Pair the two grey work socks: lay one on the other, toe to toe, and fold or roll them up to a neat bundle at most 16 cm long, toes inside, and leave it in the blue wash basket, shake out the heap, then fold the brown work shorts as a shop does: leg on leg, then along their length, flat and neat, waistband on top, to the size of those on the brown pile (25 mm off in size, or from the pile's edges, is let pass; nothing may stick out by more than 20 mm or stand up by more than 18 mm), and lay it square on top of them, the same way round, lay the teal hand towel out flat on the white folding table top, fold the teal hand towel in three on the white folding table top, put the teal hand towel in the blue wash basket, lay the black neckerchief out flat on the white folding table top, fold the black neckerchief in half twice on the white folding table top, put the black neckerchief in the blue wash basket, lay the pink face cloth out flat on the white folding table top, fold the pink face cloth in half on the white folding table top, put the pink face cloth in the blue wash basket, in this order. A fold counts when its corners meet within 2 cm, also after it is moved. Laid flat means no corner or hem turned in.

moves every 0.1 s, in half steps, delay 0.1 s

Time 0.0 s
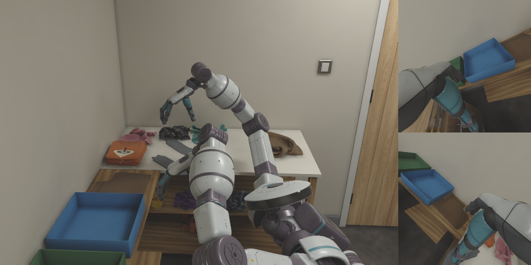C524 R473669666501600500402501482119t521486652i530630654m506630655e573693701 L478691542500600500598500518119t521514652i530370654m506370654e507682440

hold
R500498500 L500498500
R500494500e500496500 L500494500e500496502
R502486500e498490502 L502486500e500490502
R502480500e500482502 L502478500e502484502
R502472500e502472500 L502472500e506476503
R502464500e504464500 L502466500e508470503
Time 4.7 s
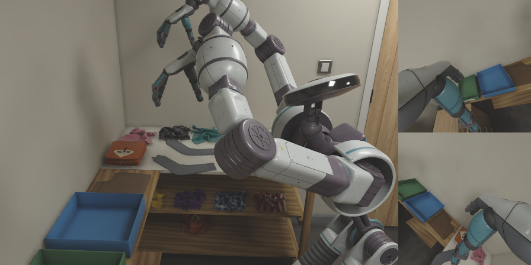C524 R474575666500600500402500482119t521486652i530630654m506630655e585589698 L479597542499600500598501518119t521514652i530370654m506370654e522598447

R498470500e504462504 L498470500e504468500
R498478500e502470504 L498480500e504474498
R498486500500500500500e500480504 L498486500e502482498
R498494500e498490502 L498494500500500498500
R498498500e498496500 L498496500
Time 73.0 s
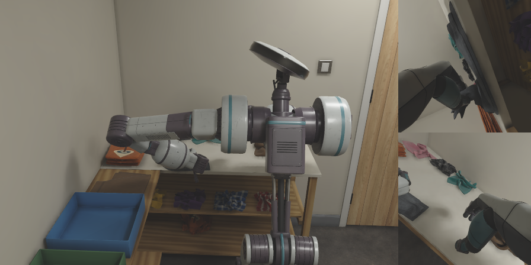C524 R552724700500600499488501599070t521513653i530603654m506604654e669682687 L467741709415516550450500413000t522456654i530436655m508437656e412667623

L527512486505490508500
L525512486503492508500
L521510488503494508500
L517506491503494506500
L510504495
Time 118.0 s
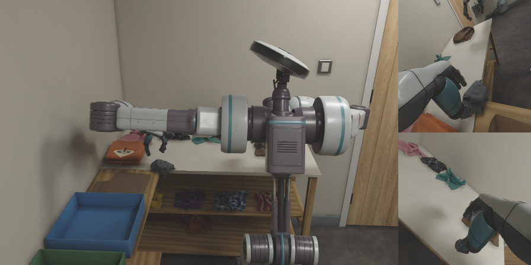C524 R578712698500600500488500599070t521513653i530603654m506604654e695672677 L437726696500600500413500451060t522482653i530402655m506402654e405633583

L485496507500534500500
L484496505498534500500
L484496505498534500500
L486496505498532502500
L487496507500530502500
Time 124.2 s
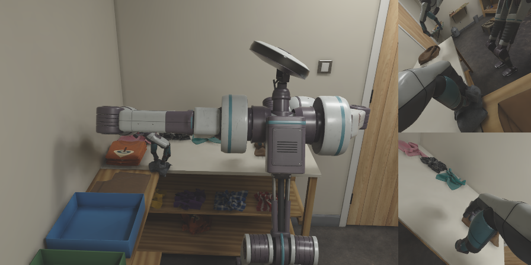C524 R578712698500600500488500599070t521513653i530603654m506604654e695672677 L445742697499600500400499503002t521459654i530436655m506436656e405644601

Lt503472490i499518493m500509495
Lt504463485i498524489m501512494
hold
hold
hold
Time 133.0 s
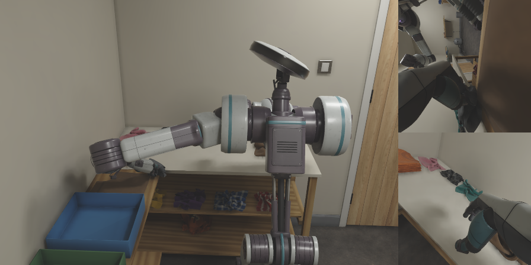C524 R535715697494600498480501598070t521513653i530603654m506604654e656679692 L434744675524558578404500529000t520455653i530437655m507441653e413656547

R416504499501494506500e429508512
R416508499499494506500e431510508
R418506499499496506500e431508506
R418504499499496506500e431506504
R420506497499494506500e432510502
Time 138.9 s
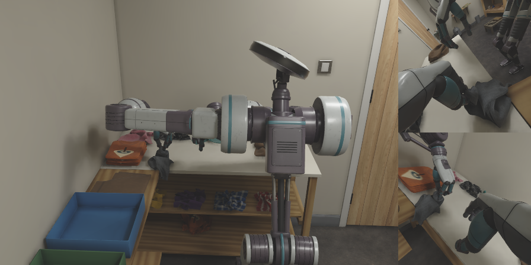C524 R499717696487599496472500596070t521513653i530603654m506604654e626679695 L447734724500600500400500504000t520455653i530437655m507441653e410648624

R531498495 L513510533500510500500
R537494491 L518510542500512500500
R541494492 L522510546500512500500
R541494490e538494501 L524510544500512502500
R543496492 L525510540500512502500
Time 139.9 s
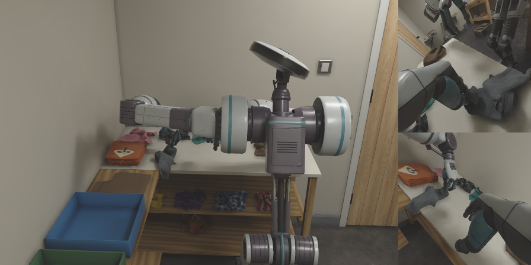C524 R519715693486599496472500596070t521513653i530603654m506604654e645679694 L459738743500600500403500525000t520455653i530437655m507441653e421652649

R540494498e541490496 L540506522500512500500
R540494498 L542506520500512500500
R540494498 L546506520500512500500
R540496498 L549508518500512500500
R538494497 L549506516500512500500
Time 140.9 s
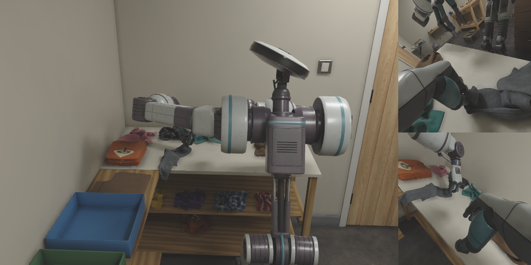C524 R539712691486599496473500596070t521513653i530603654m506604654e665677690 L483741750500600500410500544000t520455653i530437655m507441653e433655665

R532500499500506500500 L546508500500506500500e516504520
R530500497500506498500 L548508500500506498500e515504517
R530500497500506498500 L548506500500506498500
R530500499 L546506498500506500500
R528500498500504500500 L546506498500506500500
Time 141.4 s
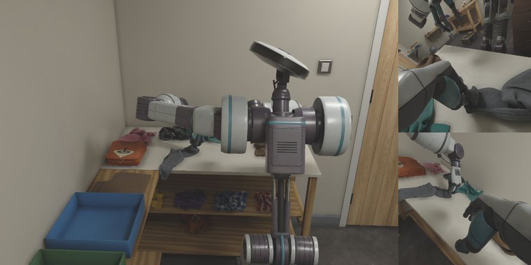C524 R547713691487599497477500597070t521513653i530603654m506604654e672677688 L495743750500600500413500549000t520455653i530437655m507441653e437656670

R526500498500504500500 L544506498500506500500
R522500498500504500500 L538504499500506500500
R516500499500504500500 L530504499
R510500499 L520504500500502498500e507496507
L510502499
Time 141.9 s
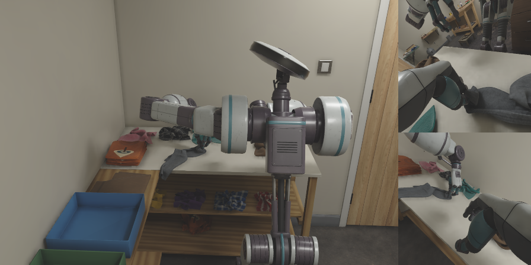C524 R552713690486599498481500598070t521513653i530603654m506604654e677678686 L504745750500600500415500552000t520455653i530437655m507441653e440657673

R502500500
hold
hold
hold
hold
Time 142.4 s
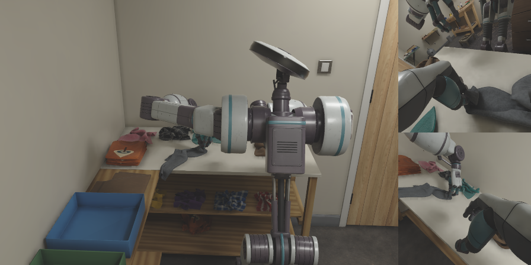C524 R552713690486599498481500598070t521513653i530603654m506604654e677678685 L505745750500600500415500552000t520455653i530437655m507441653e440657673

hold
hold
hold
hold
R512500501 L510498497500498500500
R528498504500498498500e529486491 L525496494500496502500
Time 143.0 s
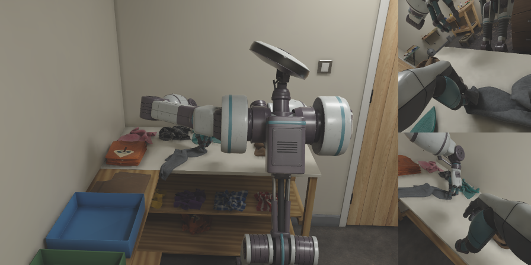C524 R553713691487599498480500598070t521513653i530603654m506604654e678678685 L505744750500600500414501552000t520455653i530437655m507441653e440657673

R547498508500496496500e550480480 L543492490502492502500
R561496511501494494500e567478472 L558488485502490500500
R573496515503492494500e580478461 L568484480500486500500
R581496515503490494500e587478451 L574482480500484500500
R581496515501490492500e585474451 L574480480500484498500
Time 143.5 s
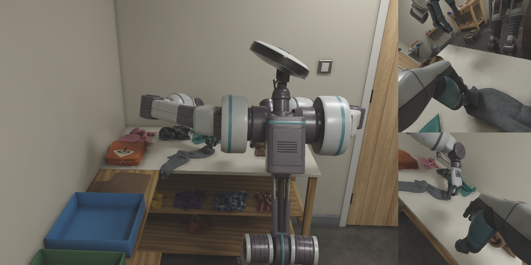C524 R569712693491600499475499597070t521513653i530603654m506604654e695672677 L520741746499600500409499543000t520455653i530437655m507441653e440655673

R577494515501492492500e577472451 L568478482500484498500
R567494512503492492500e566474454 L560476483500484498500
R561496511503492492500e558476457 L554474485500484498500
R551496511501492492500 L543476486500484500500
R543494512501492494500 L535474491500484500500
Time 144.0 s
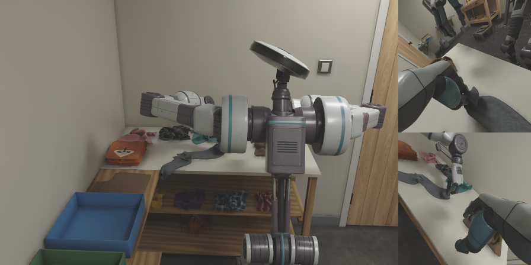C524 R586711697498600499467500594070t521513653i530603654m506604654e712666666 L535735742499600500404499529000t520455653i530437655m507441653e440652674

R535494511500492496500 L525470494500480498500
R529494509500492498500 L519470492500476498500
R526492506500492498500 L515466493500472500500
R523492508500494498500 L517462493500472500500e483472484
R521492508500494500500 L514460495500472500500e487468487
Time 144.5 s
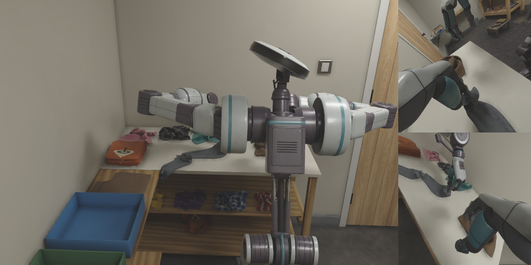C524 R594709699500600500460500592070t521513653i530603654m506604654e719663659 L541727740499600500400499508000t520455653i530437655m507441653e437647671

R521492508500494500500 L512458497502472500500
R519492508500494500500 L512456497502472500500
R518494506500494500500 L510456495500472498500
R518492506500494500500 L508452497500472498500
R516492505500494500500 L508452497500472500500e487468485
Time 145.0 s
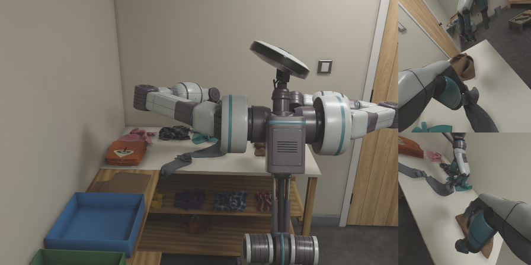C524 R599707701500600500455500590070t521513653i530603654m506604654e724660653 L543716739500600500402500482000t520455653i530437655m507441653e433640667

R514494505500494500500e515488485 L508452497500472500500e491462487
R514494505500494500500 L506452499500472500500
R512492503500494500500 L506448499502472500500
R508498501500494500500 L504452496500470500500
R508498503500494500500 L502452498500470500500
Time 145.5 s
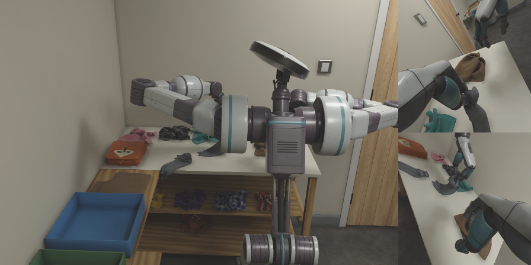C524 R602705702500600500450500587070t521513653i530603654m506604654e727658650 L545703738500600500409500458000t520455653i530437655m507441653e431632663

R506498501500494500500 L500452498500472500500e495468490
R504500500 L498454498502472500500
R504500500500498500500 L496452498502472500500
R504500500500498500500 L494454497500472502500
R504500500500496500500 L492452499500472502500
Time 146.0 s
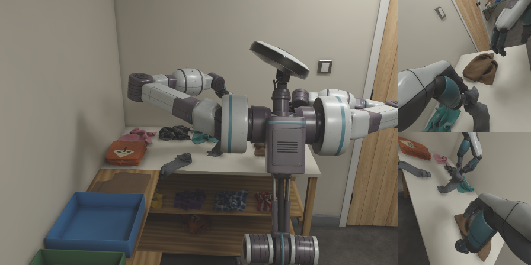C524 R603705702500600500447500585070t521513653i530603654m506604654e728658648 L545691738500600500423500436000t520455653i530437655m507441653e429625659

R504500500 L490452499500470500500
R504500498 L488452499500470500500e495474486
R504500498500498500500 L486452499500472500500e495474486
R504500498500496500500 L482452498502472502500e495476486
R504500500 L480452498502472502500e495478486
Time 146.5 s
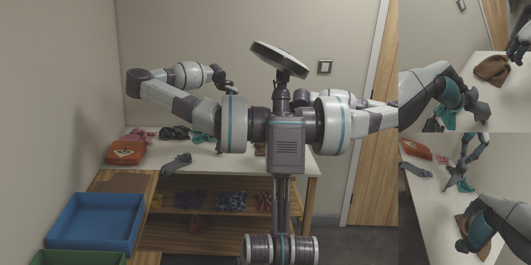C524 R605705701500600500445500584070t521513653i530603654m506604654e729658647 L541678737500600500442500419000t520455653i530437655m507441653e428620656

R502498500500498500500 L480450498500472500500
R502500500500498500500 L478450500500472500500
R502500500500498500500 L474450500500472500500
R502500500500498500500 L472450502500472502500
R502500500500496500500 L472450502500470502500
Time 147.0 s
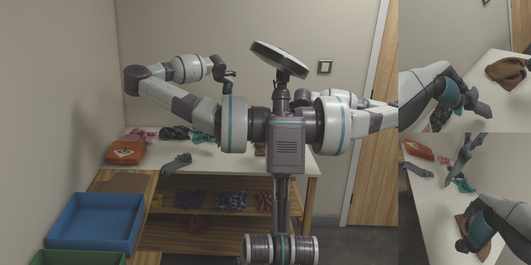C524 R605705702500600500444500583070t521513653i530603654m506604654e730657646 L535665737500600500464500407000t520455653i530437655m507441653e427615652

L472448502500470502500e501474490
R502500500500498500500 L470450499500472502500e501474488
R500500498500498500500 L470454499500476502500e499478488
L474460500500478500500
R500500500500498500500 L480468502500482500500
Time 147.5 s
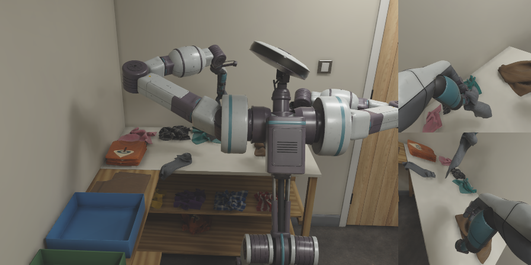C524 R605705701500600500442500581070t521513653i530603654m506604654e730657645 L528653737500600500487500401000t520455653i530437655m507441653e426610649

L486480501500488502500e500498500
L492490501500494502500e500504502
hold
L500500500
hold
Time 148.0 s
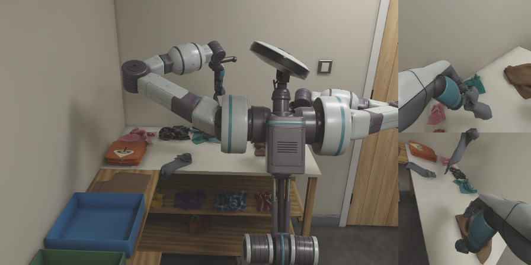C524 R605705702500600500441500581070t521513653i530603654m506604654e730657645 L525650737500600500493500400000t520455653i530437655m507441653e426611649

hold
hold
hold
hold
R502498500
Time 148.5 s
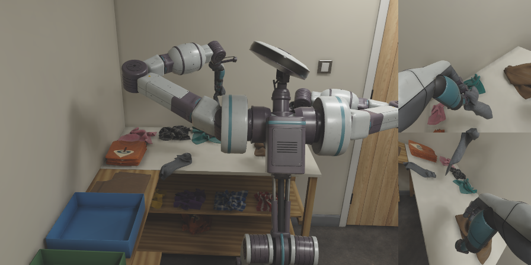C524 R605705701500600500441500581070t521513653i530603654m506604654e730657645 L525650737500600500493500400000t520455653i530437655m507441653e426610649

hold
hold
hold
hold
hold
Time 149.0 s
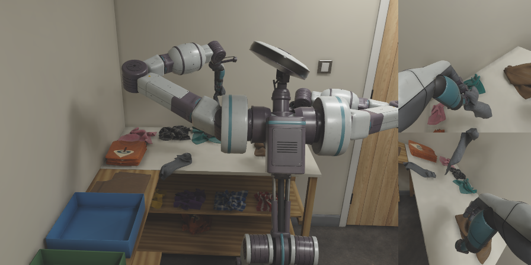C524 R606705701500600500441500581070t521513653i530603654m506604654e731657645 L525650737500600500493500400000t520455653i530437655m507441653e426610649

L492500501500504500500
L482500504500510500500
R500500500500502500500 L469502507500516500500
R500500500500504500500 L461504509500522500500
R502502500500504500500 L457506508500526500500
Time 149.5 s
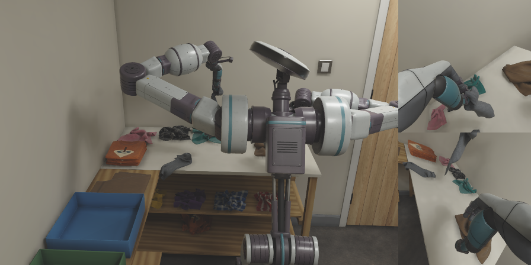C524 R606705702500600500442500582070t521513653i530603654m506604654e731657645 L520651738499600500482500402000t520455653i530437655m507441653e423614645

R502500500500504500500 L455506510500530498500
R504500500500506500500 L457508510500532498500
R504500500500506500500 L457508510498532500500
R504502498500504500500 L461512507498532500500
R504500500500504500500 L465512507500532500500e488516481
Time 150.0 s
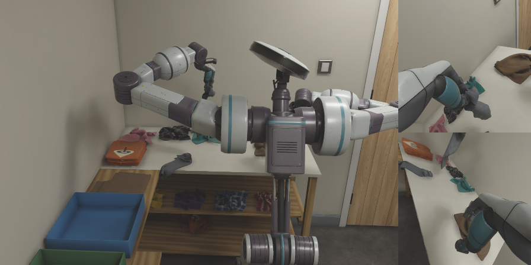C524 R607705701500600500446500584070t521513653i530603654m506604654e731657644 L509653741500600500455500410000t520455653i530437655m507441653e418622639

R504500500500506500500 L467512507500532500500e491510485
R504500500500506500500 L471512507500532500500
R504502498500504500500 L475516506498532500500
R504500500500504500500 L477516506498534498500
R504500500500504500500 L480518504498534498500
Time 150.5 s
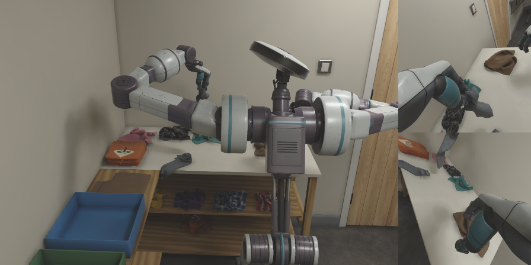C524 R608705701500600500450500586070t521513653i530603654m506604654e731657644 L502656742500600500431500427000t520455653i530437655m507441653e416625636

R504500500500506500500 L480518504500532500500
R506500501 L484518505500532500500
R506500501500504500500 L486520503498532500500
R506500501500504500500 L488520503498532500500
R504500500500506500500 L490520503500532500500
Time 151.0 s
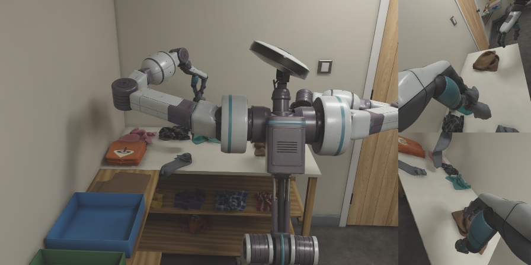C524 R609705701500600500453500588070t521513653i530603654m506604654e732658643 L498661743500600500414500450000t520455653i530437655m507441653e417628639

R504500498500506500500 L492522501500532500500e509498517
R504500498500504500500 L492522501498532500500
R506500499500504500500 L494520501498534500500
R506500501500504500500 L496524502500534500500
R506500501500506500500 L496524502500532500500
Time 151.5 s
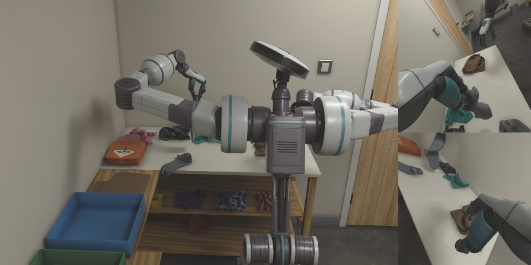C524 R610705701500600500457500590070t521513653i530603654m506604654e732658642 L496667744500600501403500477000t520455653i530437655m507441653e419629643

R506500501 L496524502498532500500
R506500499500504500500 L498524500498532500500
R506500499500506500500 L498524500500532502500
R506500501500506500500 L500524500500532502500e518498526
R506500501500504500500 L500524500498532500500e518496528
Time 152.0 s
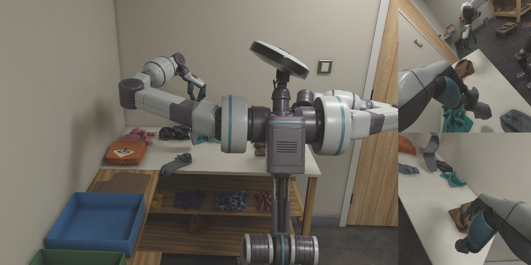C524 R612705701500600500462500592070t521513653i530603654m506604654e732658642 L495673744500600501400500506000t520455653i530437655m507441653e422630650

R508502501500504500500 L500526500498528500500
R506500499 L502528496500522500500
R506500499500502500500 L511528485500512500500
R508500499 L520530474
R508500499 L529534462
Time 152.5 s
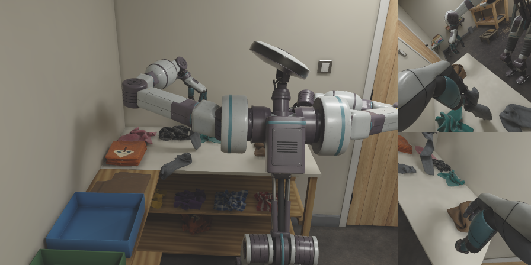C524 R614705701500600500464500593070t521513653i530603654m506604654e733658640 L497680741500600500402500522000t520455653i530437655m507441653e424632652

R508500499 L536536457
R506500499 L538536459500502500500
R506500501 L535538463
R506500501 L531540469500506500500e498504498
R506500501 L529540472500510500500
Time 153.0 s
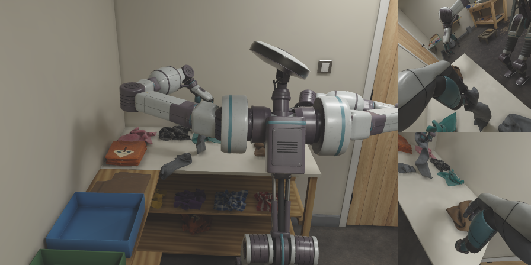C524 R615705701500600500464500593070t521513653i530603654m506604654e734658638 L506691731500600500403500524000t520455653i530437655m507441653e421635649

R506500499 L530538475500512500500
L530542475500512498500
R504500500 L530542477500512498500
R504500500 L530542477498514500500
R506500501 L530542479500514500500
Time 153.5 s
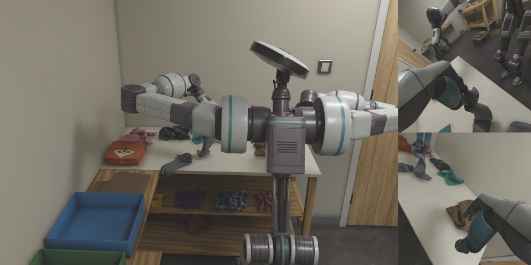C524 R617705701500600500464500593070t521513653i530603654m506604654e735657637 L514701725500600500406500534000t520455653i530437655m507441653e423638652

L532544479500512500500e511506517
R504500500e502492498 L532546479500512500500e513506515
L530544481500512500500e512508519
R502500500 L525542484500512498500e511512517
R502500500 L523536488500510498500
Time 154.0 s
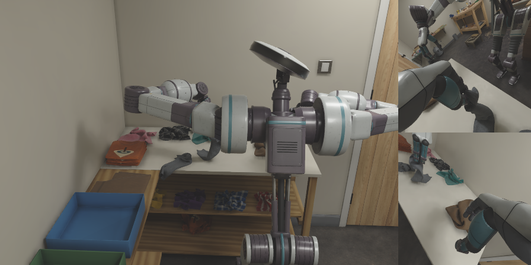C524 R617705701500600500464500593070t521513653i530603654m506604654e736656636 L522713720500600500410500544000t520455653i530437655m507441653e426640656

L519528492500508500500
L512520495500504500500
L506512497
hold
hold
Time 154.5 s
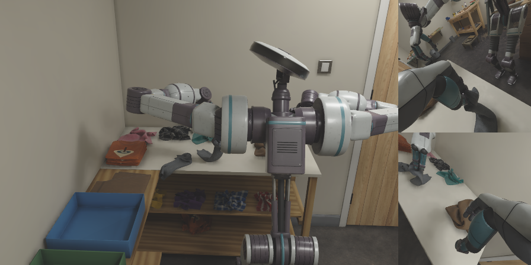C524 R618705701500600500464500593070t521513653i530603654m506604654e736656636 L525717719500600500412500548000t520455653i530437655m507441653e427642658

hold
hold
L500500500500502500500
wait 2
L502504496500502500500
L505508492500506500500
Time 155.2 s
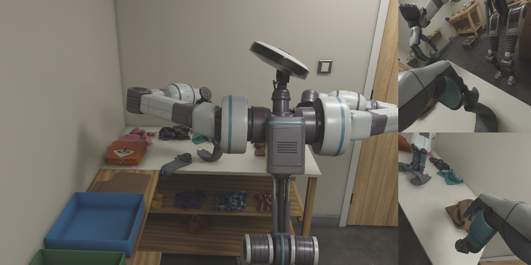C524 R618705701500600500464500593070t521513653i530603654m506604654e736656636 L525717719500600500412500548000t520455653i530437655m507441653e427642659

L509514487500510500500
L514520481500514500500
L516524477500518500500
L518528476500520500500
L520528476500520500500e518506522
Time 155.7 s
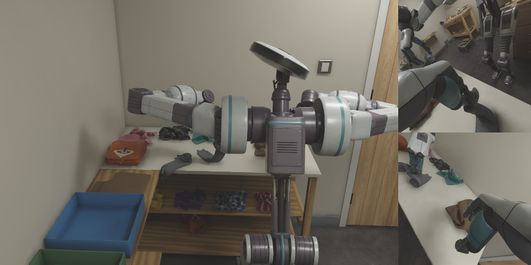C524 R618705701500600500464500593070t521513653i530603654m506604654e736656636 L528722714500600500419500558000t520455653i530437655m507441653e429644662

L524526478498520500500e522504526
L524524482500520500500e522504526
L524528482500520500500
L525524484500520500500
L527522488500520500500
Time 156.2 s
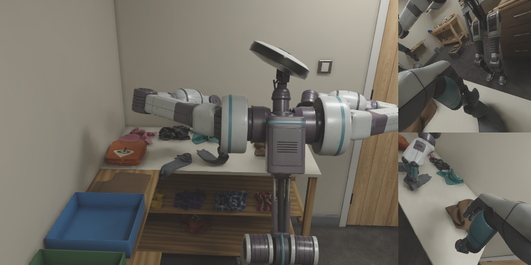C524 R618705701500600500464500593070t521513653i530603654m506604654e736656636 L534729709500600500431500572000t520455653i530437655m507441653e434646668

L527522492500520500500
L527522494500520500500
L530522497500520500500
L532520499500518500500e535508533
L532520499500516500500e537508533
